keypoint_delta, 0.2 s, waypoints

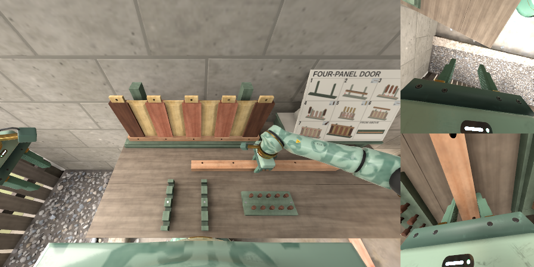R 253 580 274, 0 100 0, 0 0 100, 40. L -433 354 140, -1 100 0, 19 1 -98, 52. Base. Head 0 51. Camera 604, 0 78 62, 100 0 0

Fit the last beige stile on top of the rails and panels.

R499463500502500509502501489 L500500500 B500500500 E499499
